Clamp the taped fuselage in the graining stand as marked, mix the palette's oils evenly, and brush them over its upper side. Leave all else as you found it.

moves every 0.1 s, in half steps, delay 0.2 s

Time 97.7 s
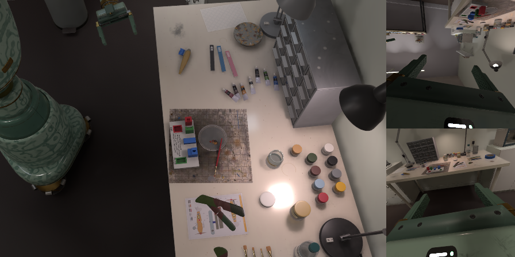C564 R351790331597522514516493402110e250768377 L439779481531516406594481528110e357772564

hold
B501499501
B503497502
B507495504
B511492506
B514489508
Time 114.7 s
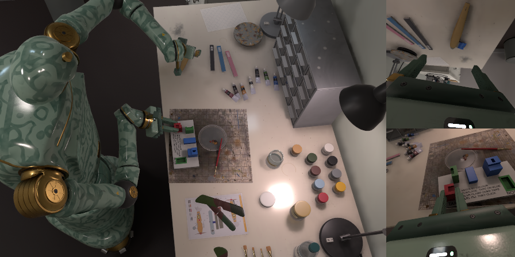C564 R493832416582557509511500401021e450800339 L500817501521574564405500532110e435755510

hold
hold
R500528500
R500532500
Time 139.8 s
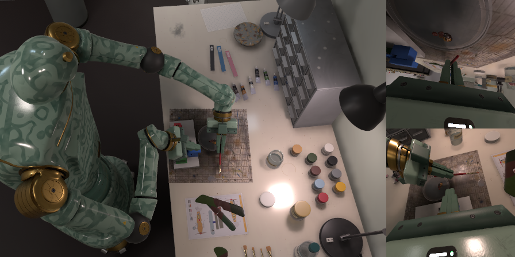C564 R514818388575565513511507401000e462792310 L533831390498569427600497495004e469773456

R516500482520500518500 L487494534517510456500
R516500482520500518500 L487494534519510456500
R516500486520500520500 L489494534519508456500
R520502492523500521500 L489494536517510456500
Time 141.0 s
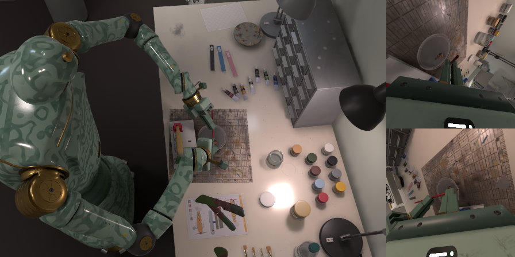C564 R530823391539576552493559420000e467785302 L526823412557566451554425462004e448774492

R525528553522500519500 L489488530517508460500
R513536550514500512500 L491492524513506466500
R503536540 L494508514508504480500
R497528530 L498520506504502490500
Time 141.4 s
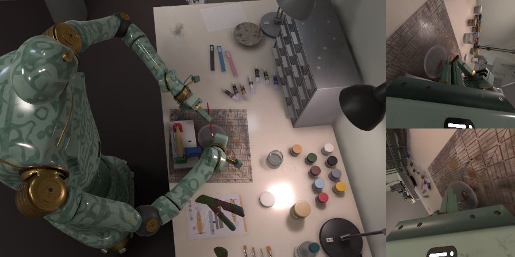C564 R538827403525569568481572434000e471784316 L523821419573551454524418448004e436779497

R496516516 L498514502502500496500
L498504500
hold
hold
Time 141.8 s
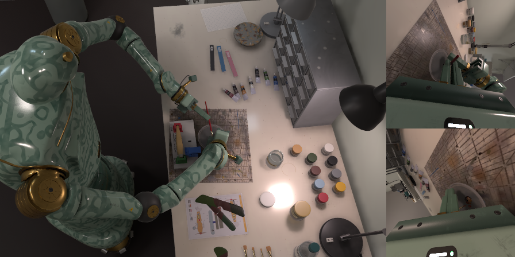C564 R538833409524568570479574436000e470784325 L522823421577545455515418445004e431783497

hold
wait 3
R500510500 L496506508502500498500
R500522498 L494512516e490500506
R500522500 L496514512500500498500e492500504
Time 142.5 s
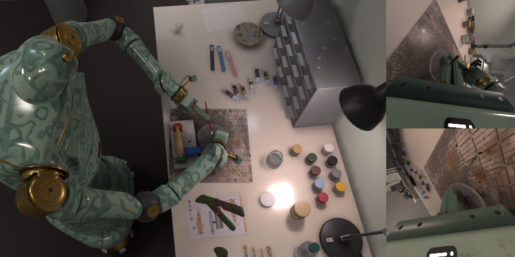C564 R538834409524568569479574435000e470784325 L522823421577545455515418444004e431783497

R500516500 L498514504
hold
hold
R498510498498500502500
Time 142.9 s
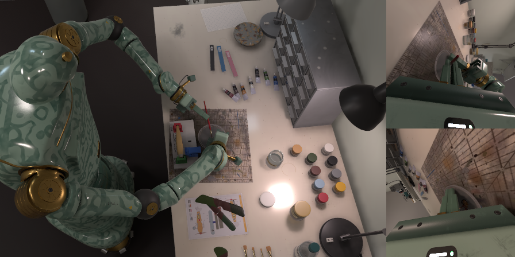C564 R539837409524567570480574436000e469785327 L522826423578544455514418444004e430783497

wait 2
L500502490
L500502480
L509502470
L517502474
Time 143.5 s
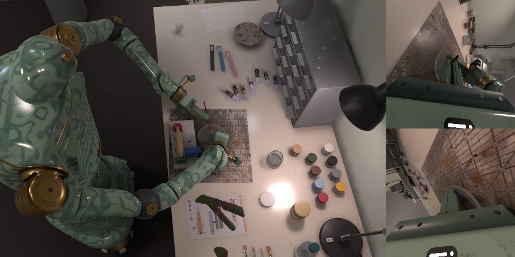C564 R539837409524567570479574436000e469785327 L522826422578543455514418444004e429784497

L506500512
L489500546
L487500526
L498500484
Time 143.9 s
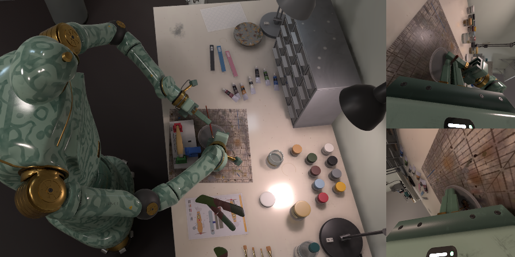C564 R539837409524567570479574436000e469785327 L523826419578544455514418445004e431785495

L511500464
L517500472
L504502512e504490508
L489502544
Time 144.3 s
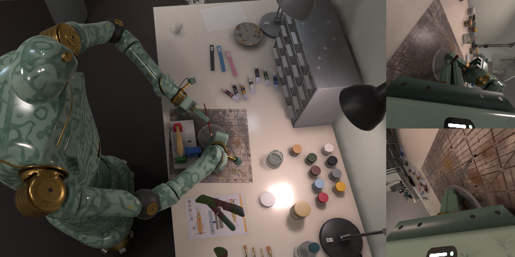C564 R539837409524567570479574436000e469785327 L523826419578544455514418444004e431786495

L487500526
L496500484
L509500464
L517500470
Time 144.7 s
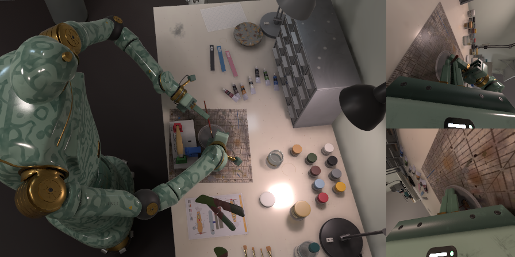C564 R539837409524567570479574436000e469785327 L522826423578544455514418444004e429784497

L506502512
L491502546
L487500526
L496500484
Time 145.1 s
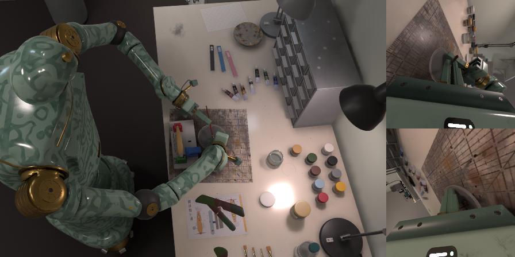C564 R539837409524567570479574436000e469785327 L524826419578544455514418444004e432785495

L509500464
L517500472
L506502512e504490506
L489502546e483476530
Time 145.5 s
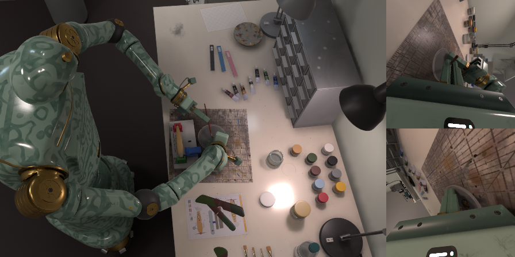C564 R539837409524567570479574436000e469785327 L523826419578544455514418444004e431786495

L487502526
L496500484
L509500462
L517500470
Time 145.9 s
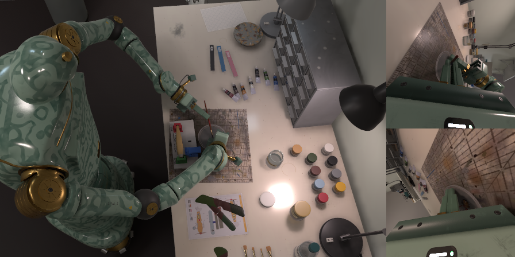C564 R539837409524567570479574436000e469785327 L522826423578543455514418445004e430783497

L506502512
L489502546
L487500526
L496500484
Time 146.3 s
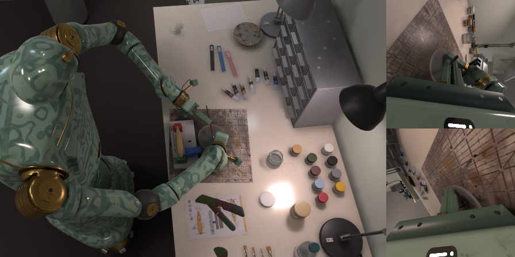C564 R539837409524567570479574436000e469785327 L524826419578544455514418444004e432785495

L509500462
L517500470
L504502512
L489502546e481476530
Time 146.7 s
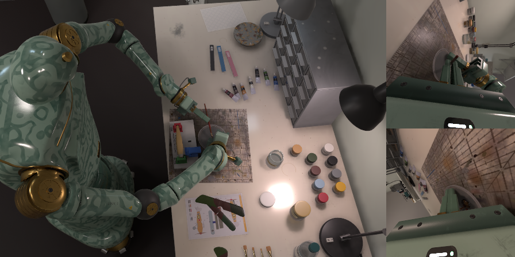C564 R539837409524567570479574436000e469785327 L523826419578544455514418444004e431786495

L487502526e488486518
L496500486e504504494
L509500462e517514478
L515500470e522510479
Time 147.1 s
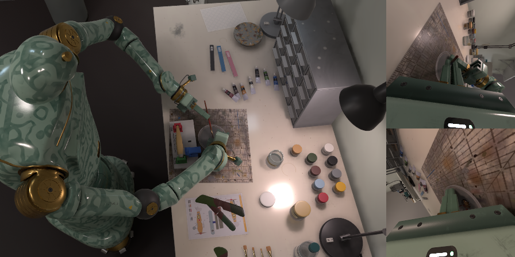C564 R539837409524567570479574436000e469785327 L522826423578543455513418444004e430783497

L504502512e500496506
L489502546e479482529
L487500526e484490516
L496500486e504506492
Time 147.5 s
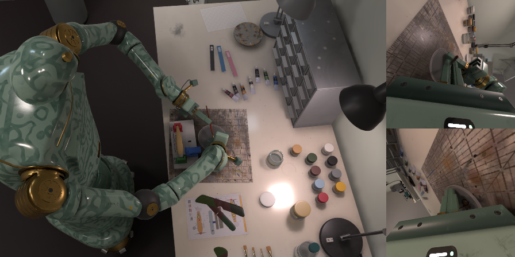C564 R539837409524567570479574436000e469785327 L524826419578544455514418445004e432785495

L509500464e519514478
L517502472
L504502510
L489502546
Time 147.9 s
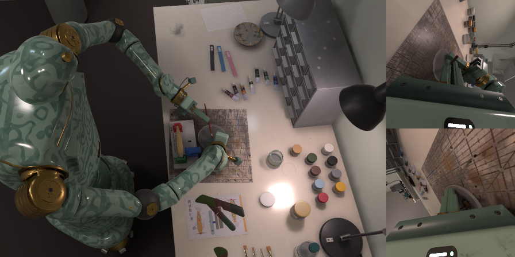C564 R539837409524567570479574436000e469785327 L523826419578544455514418444004e431785495

L487500526
L496500484
L509500462
L517500470
